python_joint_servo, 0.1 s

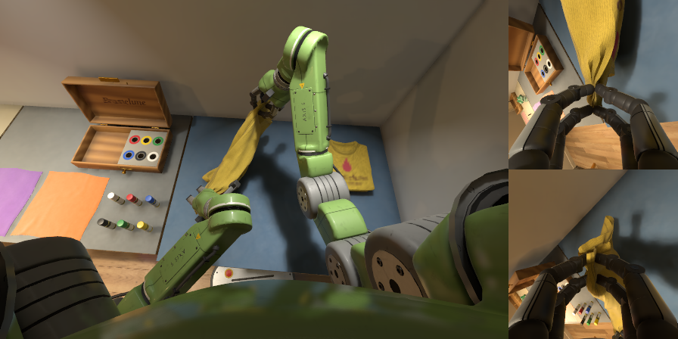R joints -6 5 50 79 134 150 -90, 572 -80 265, 30 28 -91, -66 -62 -41, 1, tips 19 -9 146, 18 8 146, -18 9 146, -18 -10 146. L joints -53 -59 67 104 21 -145 140, 312 125 166, 41 38 -83, -61 -56 -56, 0, tips 19 9 145, 18 -6 143, -18 -7 144, -18 7 144. Torso joints 736. Base. Head -6 63. Camera 95 -6 783, 45 -5 -89, -10 -100 0
right.servo_j([-0.111, 0.093, 0.869, 1.380, 2.338, 2.616, -1.565])
right.gripper.move(0.001)
right.move_thumb(0.019, -0.009, 0.146)
right.move_index(0.018, 0.008, 0.146)
right.move_middle(-0.018, 0.009, 0.146)
right.move_ring(-0.018, -0.010, 0.146)
left.servo_j([-0.927, -1.025, 1.161, 1.818, 0.364, -2.531, 2.438])
left.gripper.move(0.000)
left.move_thumb(0.019, 0.009, 0.145)
left.move_index(0.018, -0.006, 0.143)
left.move_middle(-0.018, -0.007, 0.144)
left.move_ring(-0.018, 0.007, 0.144)
torso.move(0.736)
base.move(0.000, 0.000, 0.000)
head.move(-0.100, 1.099)

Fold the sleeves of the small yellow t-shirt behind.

right.servo_j([-0.111, 0.083, 0.789, 1.429, 2.403, 2.531, -1.507])
right.gripper.move(0.000)
right.move_index(0.018, 0.006, 0.145)
right.move_middle(-0.018, 0.006, 0.145)
right.move_ring(-0.018, -0.007, 0.145)
left.move_thumb(0.019, -0.012, 0.132)
left.move_index(0.018, 0.023, 0.125)
left.move_middle(-0.018, 0.023, 0.125)
left.move_ring(-0.018, -0.022, 0.125)
